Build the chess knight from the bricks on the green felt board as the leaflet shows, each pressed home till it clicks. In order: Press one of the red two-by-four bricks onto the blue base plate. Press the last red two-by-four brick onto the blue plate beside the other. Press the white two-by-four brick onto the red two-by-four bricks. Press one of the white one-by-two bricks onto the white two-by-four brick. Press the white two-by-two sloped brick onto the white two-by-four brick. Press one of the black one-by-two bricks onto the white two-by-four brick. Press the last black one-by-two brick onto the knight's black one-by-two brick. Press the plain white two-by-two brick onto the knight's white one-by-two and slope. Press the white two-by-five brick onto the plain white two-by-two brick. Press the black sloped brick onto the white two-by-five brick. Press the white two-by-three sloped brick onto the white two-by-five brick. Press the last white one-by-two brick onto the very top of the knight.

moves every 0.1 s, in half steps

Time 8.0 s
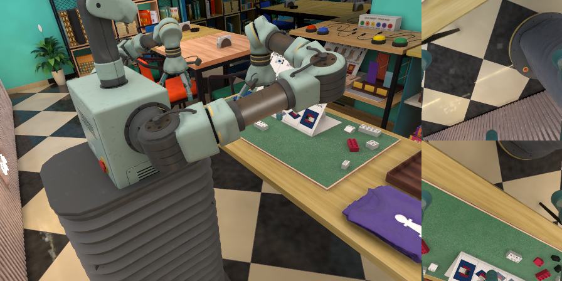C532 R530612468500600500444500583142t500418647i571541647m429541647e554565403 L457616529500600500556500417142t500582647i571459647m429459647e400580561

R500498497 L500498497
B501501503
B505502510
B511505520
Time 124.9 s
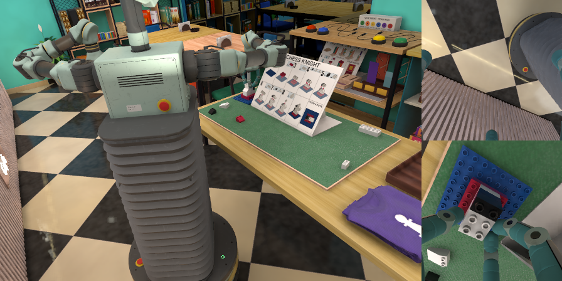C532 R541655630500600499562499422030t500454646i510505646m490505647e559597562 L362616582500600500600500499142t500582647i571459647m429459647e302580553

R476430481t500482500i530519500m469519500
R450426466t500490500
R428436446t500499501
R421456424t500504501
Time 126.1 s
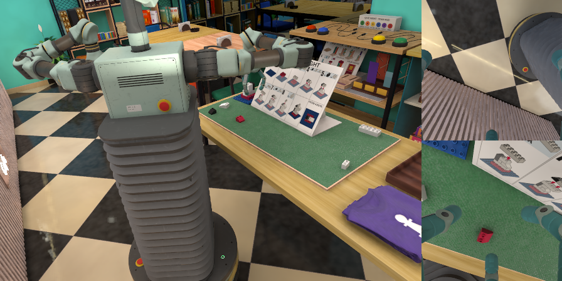C532 R538644585501600501545500411078t500452647i540524646m459523647e577590527 L362616582500600500600500499142t500582647i571459647m429459647e302581553

R582510345498568496500
R582508345498574496500
R582508345498578496500
R584508347500580494500
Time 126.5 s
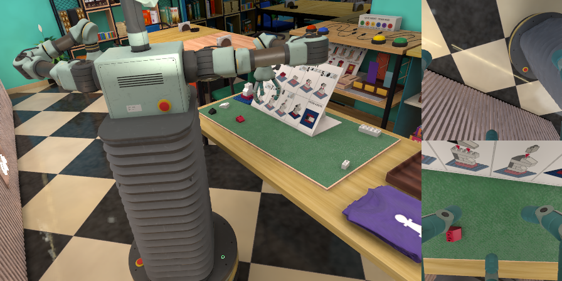C532 R551646561503600500508499400078t500453647i540524646m459523647e580578499 L362616582500600500600500499142t500582647i571459647m429459647e302581553

R584510347500582494500e461432334
R584510347498582496500
R581510347498580496500
R582510345498576496500
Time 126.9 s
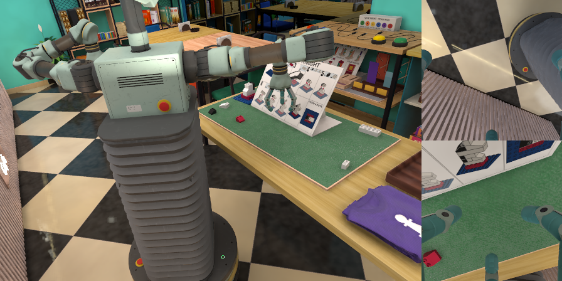C532 R564648537505600497465499406078t500453647i540524646m459523647e573567473 L362616582500600500600500499142t500582647i571459647m429459647e302581553

R584510347498570496500e429474369
R590510352497564497500e433484389
R600512361497556497500
R617516382497544497500
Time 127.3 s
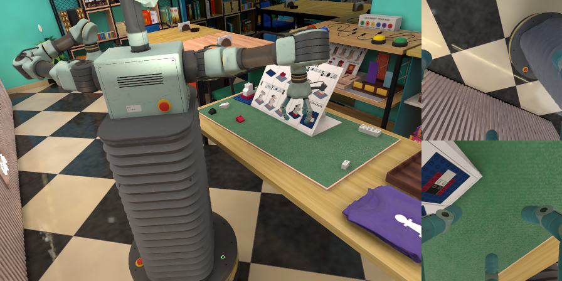C532 R578650514505600494434499425078t500453647i540524646m459523647e562564454 L362616582500600500600500499142t500582647i571459647m429459647e302580553

R635520409499534499500
R650524447e520522520
R662524481e544534553
R664526515e561544582
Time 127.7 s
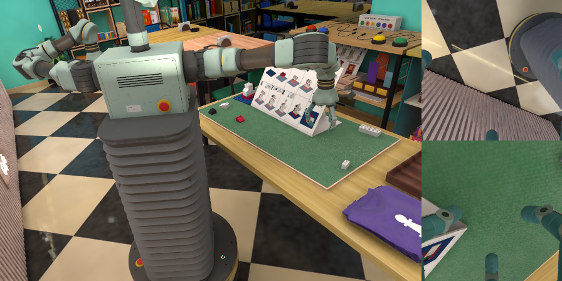C532 R600654504504600493424499436078t500453647i540524646m459523647e563566454 L362616582500600500600500499142t500582647i571459647m429459647e302581553

R665524538e568550604
R661524551500500497500
R655522555
R639520552
